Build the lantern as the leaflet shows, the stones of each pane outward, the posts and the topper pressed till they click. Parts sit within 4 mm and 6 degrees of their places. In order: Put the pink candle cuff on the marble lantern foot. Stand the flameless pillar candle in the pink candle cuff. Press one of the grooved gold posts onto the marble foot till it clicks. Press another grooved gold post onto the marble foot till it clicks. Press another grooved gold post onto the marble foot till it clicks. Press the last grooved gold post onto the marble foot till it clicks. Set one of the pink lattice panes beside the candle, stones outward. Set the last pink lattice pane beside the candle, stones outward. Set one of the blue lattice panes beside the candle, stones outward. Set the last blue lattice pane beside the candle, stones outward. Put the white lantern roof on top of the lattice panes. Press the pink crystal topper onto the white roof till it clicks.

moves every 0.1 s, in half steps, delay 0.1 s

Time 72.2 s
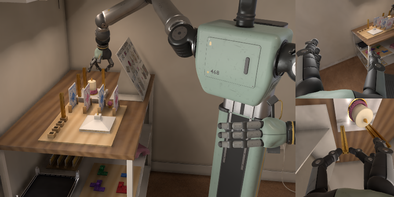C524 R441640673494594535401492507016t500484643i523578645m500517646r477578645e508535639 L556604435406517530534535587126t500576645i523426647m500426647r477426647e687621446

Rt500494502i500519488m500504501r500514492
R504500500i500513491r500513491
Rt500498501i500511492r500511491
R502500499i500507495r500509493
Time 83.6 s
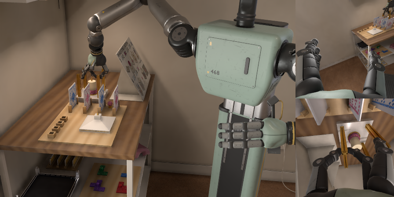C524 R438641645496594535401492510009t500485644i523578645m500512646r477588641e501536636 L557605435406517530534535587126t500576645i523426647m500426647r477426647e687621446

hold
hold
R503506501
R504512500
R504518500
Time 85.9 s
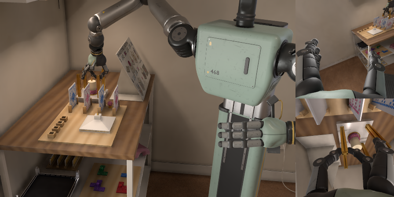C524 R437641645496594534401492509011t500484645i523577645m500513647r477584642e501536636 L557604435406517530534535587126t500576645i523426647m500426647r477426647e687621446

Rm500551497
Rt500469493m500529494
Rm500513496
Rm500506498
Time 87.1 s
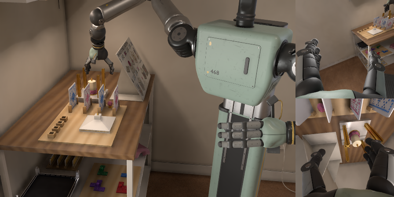C524 R442631640495594534401492509103t500439645i523558647m500559647r477558647e506529635 L556604435406517530534535587126t500576645i523426647m500426647r477426647e687621446

R568502424498500501500t500506500i500489500m500489500r500489500e519492501
R566510425t500507500i500489500m500489500r500489500
R562514430t500508500i500489500m500489500r500488500
R551518440t500509500i500488500m500488500r500488500
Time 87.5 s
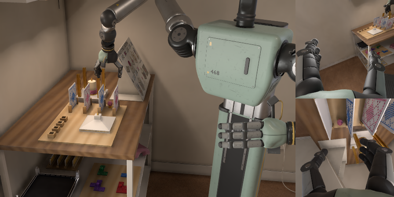C524 R455631623495594534401491509083t500445645i523545647m500545647r477545646e510526634 L557605435406517530534535587126t500576645i523426647m500426647r477426647e687621446

R539524455t500510500i500488500m500488500r500488500
R523528476t500510500i500488500m500488500r500489500
R509526491497500499500t500510500i500488500m500488500r500489500
R504516498t500510500i500488500m500488500r500488500
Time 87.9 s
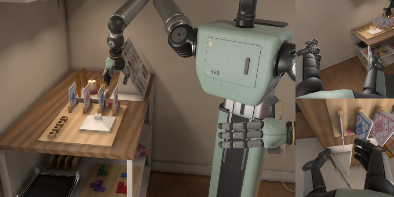C524 R463636613495594534401491509059t500455645i523531647m500531647r477531647e506527633 L557605435406517530534535587126t500576645i523426647m500426647r477426647e687621446

R503506501t500510500i500495500m500495500r500495500
R503502501t500511500i500496500m500495500r500495500
Rt500512500
Rt500513499i500498500
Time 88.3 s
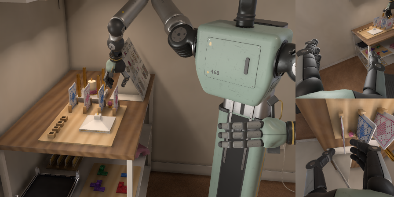C524 R464639613495594533401492509038t500466646i523521647m500522647r477522647e505529634 L557604435406517530534535587126t500576645i523426647m500426647r477426647e687621446

Rt500503499i500497500m500497500r500498500
Rt500506498i500496499m500496499r500496499
Rt500503500i500500499m500500499r500499500
R501504502t500503500i500499500m500500499r500499500
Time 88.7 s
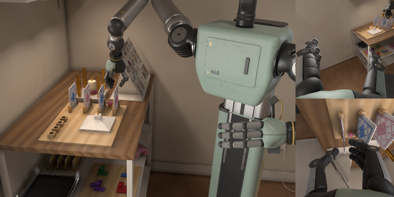C524 R464639613495594533401492509025t500475645i523518647m500518647r477518646e505529634 L557604435406517530534535587126t500576645i523426647m500426647r477426647e687621446

R501512502t500507498i500498499m500498499r500497499
R501522502t500501500i500501500m500501500r500501500
R499532503i500502501m500502501
R499532503t500500501i500498501m500499501r500498501
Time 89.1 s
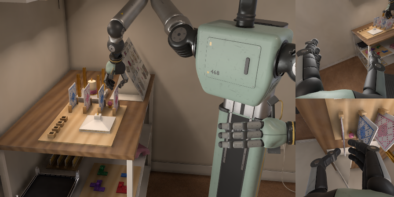C524 R464642613495594533401492509019t500481644i523517646m500517646r477516646e504530634 L557604435406517530534535587126t500576645i523426647m500426647r477426647e687621446

R501528502t500503501m500497501r500496501
R503518501i500495500m500496500r500495500
Rt500504500i500495500m500495500r500494500
Rt500505500i500495500m500495500r500494500
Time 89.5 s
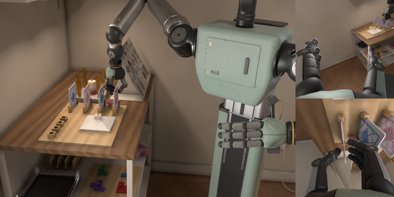C524 R463648613495594533401492509017t500482645i523515647m500516647r477514647e500533633 L556605435406517530534535587126t500576645i523426647m500426647r477426647e687621446

Rt500505500i500495500m500495500r500495500
Rt500505500i500495500m500495500r500494500
Rt500505500i500495500m500495500r500495500
Rt500505500i500495500m500495500
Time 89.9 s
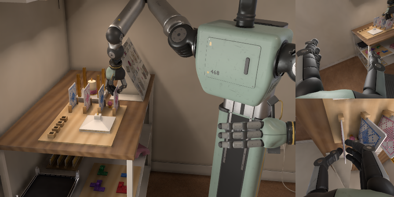C524 R463648613495594533401492509006t500487645i523509647m500510647r477508647e500533633 L557604435406517530534535587126t500576645i523426647m500426647r477426647e687621446

Rt500502499i500499499m500499499r500498499
Rt500507497i500497498m500498499r500495498
Rt500511494i500495497m500496497r500493496
Rt500512494i500494497m500495497r500492496
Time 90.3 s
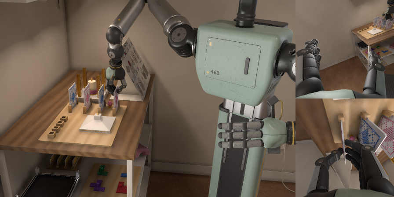C524 R463648613495594533401492509002t500488645i523507647m500508647r477507647e500533633 L557605435406517530534535587126t500576645i523426647m500426647r477426647e687621446

R501500502t500512494i500493497m500494497r500492496
Rt500512495
Rm500495499
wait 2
R503484501
R503464501
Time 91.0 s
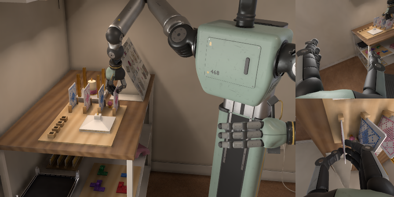C524 R463648613495594533401492509000t500489645i523507646m500507646r477506647e500533633 L557605435406517530534535587126t500576645i523426647m500426647r477426647e687621446

R501438502
R496420505
R483416519497502495500
R466422534494502489500e531460485
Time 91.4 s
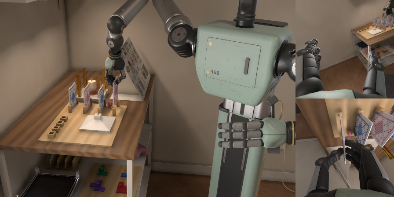C524 R462634613495594533401492509000t500489645i523507646m500507646r477506647e507527633 L557604435406517530534535587126t500576645i523426647m500426647r477426647e687621446

R452424549494502485500e513452470
R444426556493502483500e494462464
R442432564494502485500e482476467
R441438571494502489500e473492476
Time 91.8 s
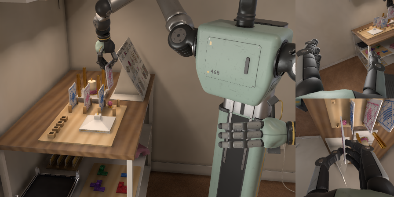C524 R452617624507596528401504511000t500489645i523507646m500507646r477506647e510518628 L557605435406517530534535587126t500576645i523426647m500426647r477426647e687621446

R447450582497502495500e471500484
R452462591
R464468597505500509500
R480472593510498518500
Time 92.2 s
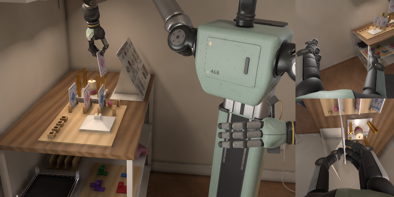C524 R440607642510596526401507512000t500489645i523507646m500507646r477506647e504517624 L556604435406517530534535587126t500576645i523426647m500426647r477426647e687621446

R499484578510496522500
R510498556509496520500
R509516534507498512500
R503526514504500507500
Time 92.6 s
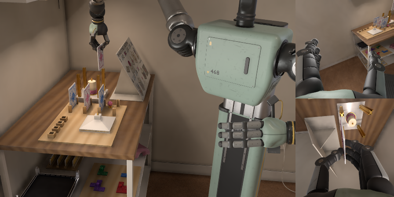C524 R440605658497595532401493510000t500489645i523507646m500507646r477506647e512518628 L557604435406517530534535587126t500576645i523426647m500426647r477426647e687621446

R501522502
hold
hold
hold
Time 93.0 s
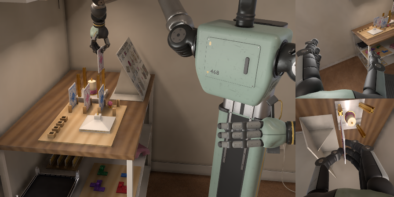C524 R439609659495594533401491510000t500489645i523507646m500507646r477506647e514519631 L556604435406517530534535587126t500576645i523426647m500426647r477426647e687621446

hold
hold
hold
R503496501
hold
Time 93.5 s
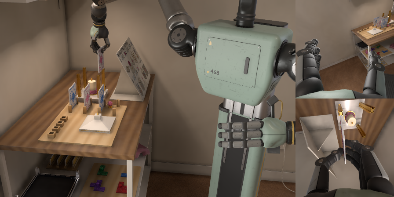C524 R440609659495594533401491510000t500489645i523507646m500507646r477506647e514519631 L556604435406517530534535587126t500576645i523426647m500426647r477426647e687621446

hold
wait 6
R503500501500498500500
R500504500502496499500
R498506501502496499500
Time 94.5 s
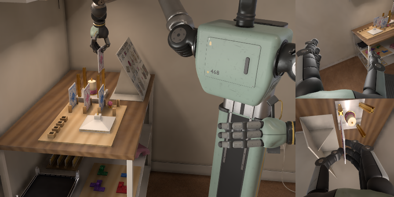C524 R440609659495594533401491509000t500489645i523507646m500507646r477506647e514519631 L557604435406517530534535587126t500576645i523426647m500426647r477426647e687621446

R498506501
R501506502
R503506501
R503506501
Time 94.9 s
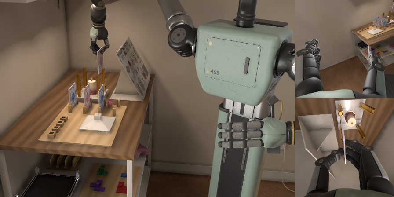C524 R439610659495594534401492507000t500489645i523507646m500507646r477506647e513520631 L556604435406517530534535587126t500576645i523426647m500426647r477426647e687621446

R503508501
R502508499
hold
hold
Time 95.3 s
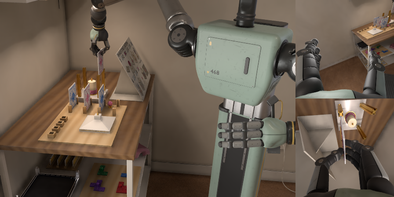C524 R439612659495594534401492507000t500489645i523507646m500507646r477506647e513521631 L557604435406517530534535587126t500576645i523426647m500426647r477426647e687621446

hold
R503512501
R503530501
R503552501
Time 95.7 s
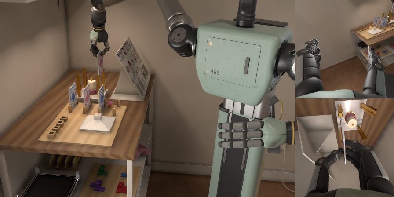C524 R439615659495594533401492507000t500489645i523507646m500507646r477506647e512521632 L557604435406517530534535587126t500576645i523426647m500426647r477426647e687621446

R503566501501500502500
R503576501
R503574501
R503568501
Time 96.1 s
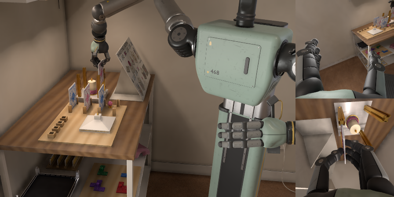C524 R439630659494594534401491507000t500489645i523507646m500507646r477506647e509528635 L557604435406517530534535587126t500576645i523426647m500426647r477426647e687621446

R503560501
R504544500
R504528500t500509496i500496499m500496498r500494498
R503514501t500503499i500498500m500499500r500498500
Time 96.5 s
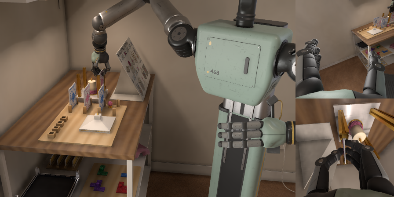C524 R439642659495594534401492507000t500489645i523507646m500507646r477506647e505534637 L556604435406517530534535587126t500576645i523426647m500426647r477426647e687621446

Rt500499500i500500499m500501500r500501500
Ri500500499
R503500501t500499500i500501500m500501500
Ri500501500m500501500r500501500
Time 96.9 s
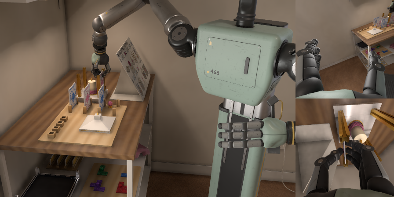C524 R439644659494594534401491507003t500488645i523508646m500508647r477508647e505535637 L557604435406517530534535587126t500576645i523426647m500426647r477426647e687621446

Rt500497500i500503500m500503500r500503500
Rt500492500i500508500m500508500r500509500
Rt500491500i500510500m500510500r500511500
Rt500494500
hold
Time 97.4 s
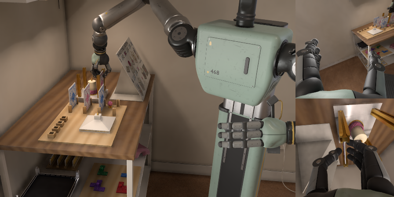C524 R439644659494594534401491507012t500483645i523513646m500513647r477513647e505535637 L556604435406517530534535587126t500576645i523426647m500426647r477426647e687621446

R503494501
R503482501
R502466499
R500448491
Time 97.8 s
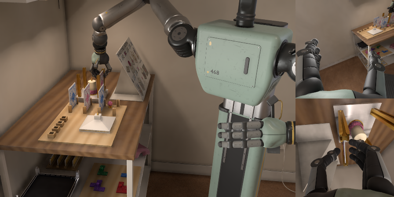C524 R439642659494594534401491507022t500479645i523519646m500519647r477519647e505534637 L556604435406517530534535587126t500576645i523426647m500426647r477426647e687621446

R497438479
R492448452
R484462425502500499500
R477480405
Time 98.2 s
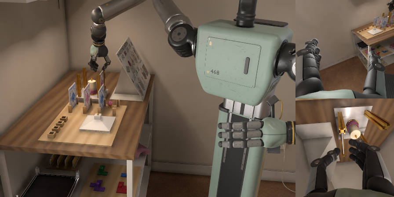C524 R438631654494594534401491507022t500479645i523519646m500519647r477519647e507529635 L557604435406517530534535587126t500576645i523426647m500426647r477426647e687621446

R473492396e450492463
R473502396502502499500e442490452
R474510398e437494448
R477522417e443502454
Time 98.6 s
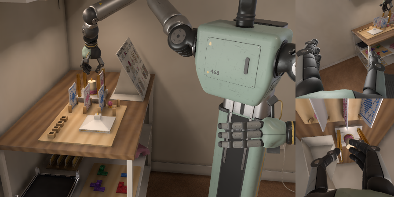C524 R432629631495593535401492508022t500479645i523519646m500519647r477519647e497527627 L556604435406517530534535587126t500576645i523426647m500426647r477426647e687621446

R483534436500502500500e450516468
R490536465
R496530489
R502518499
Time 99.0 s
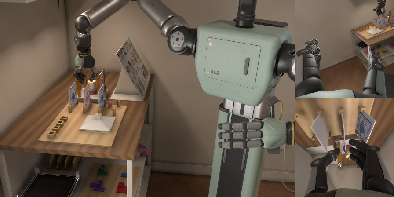C524 R427635617496593536401492509022t500479645i523519646m500519647r477519647e486530620 L556605435406517530534535587126t500576645i523426647m500426647r477426647e687621446

R503508501
hold
hold
hold
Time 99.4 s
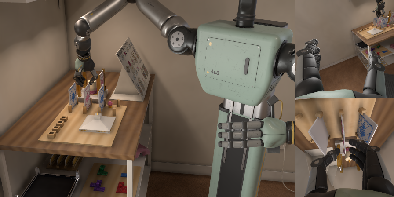C524 R427638617495593536401492509022t500479645i523519646m500519647r477519647e484532620 L557604435406517530534535587126t500576645i523426647m500426647r477426647e687621446

hold
R500510500501498502500
R500522500
R500532500501500502500
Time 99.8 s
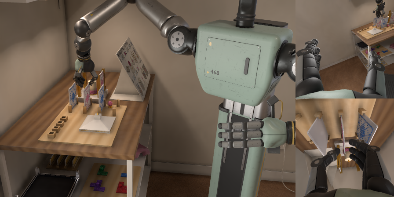C524 R426640617495593536401491508022t500479645i523519646m500519647r477519647e484532620 L557604435406517530534535587126t500576645i523426647m500426647r477426647e687621446

R500538500
R500542500
R501540502t500502500i500499500m500498500r500497499
R503534501t500505500i500495500m500495500r500494499
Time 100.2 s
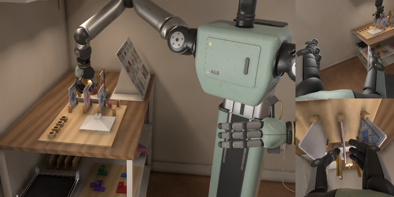C524 R426649617494593537401491508022t500479645i523519646m500519647r477519647e481537621 L556604435406517530534535587126t500576645i523426647m500426647r477426647e687621446

R503526501t500505500m500495500
R503514501t500505500i500495500m500495500r500495500
Rt500505500i500495500m500495500r500496500
Rt500505500i500495500m500495500r500496500
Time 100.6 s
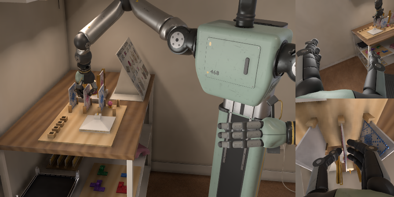C524 R426654617494593537401491508012t500484645i523514647m500513647r477513646e479541621 L556604435406517530534535587126t500576645i523426647m500426647r477426647e687621446

Rt500505500i500495500m500494500r500495500
Rt500505500i500495500m500494500r500496500
Rt500505500i500495500m500494500r500495500
Rt500500499i500495500m500499499r500495500
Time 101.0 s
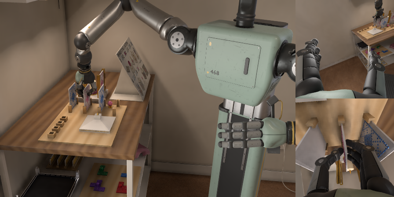C524 R426654617494593537401491508002t500489645i523509647m500508647r477509647e479541621 L556604435406517530534535587126t500576645i523426647m500426647r477426647e687621446

Rt500505498i500498499m500497498r500498499
R503496501t500510495i500497498m500495497r500497498
R503482501t500515493i500495497m500493497r500496497
R503462501
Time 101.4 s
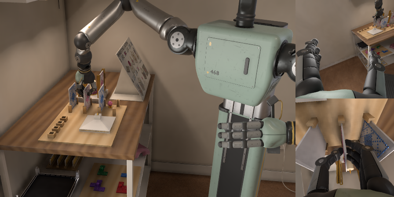C524 R426653617494593537401491508000t500489645i523507647m500507647r477507646e479541621 L556605435406517530534535587126t500576645i523426647m500426647r477426647e687621446

R503434501t500513494i500494497r500495498
R501410502500498500500
R496398509499488498500
R487396518496478497500
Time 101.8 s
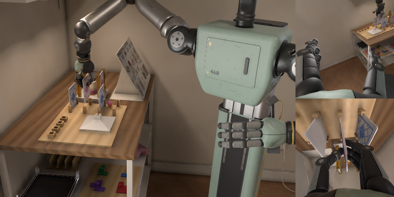C524 R426638617493593536401491506000t500490645i523507646m500507647r477508646e484533621 L556604435406517530534535587126t500576645i523426647m500426647r477426647e687621446

R475408530495464498500e548448501
R465424540495450498500
R458444548496440497500
R455462552497438499500
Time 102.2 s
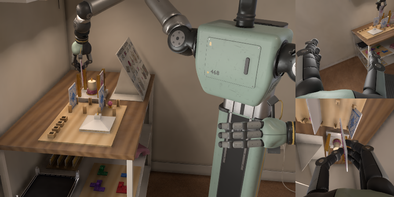C524 R419619624485594530403492476000t500490645i523507646m500507647r477508646e494522621 L557604435406517530534535587126t500576645i523426647m500426647r477426647e687621446

R457470551498436501500
R462474548500434500500
R470476544501434502500
R477480540501434502500
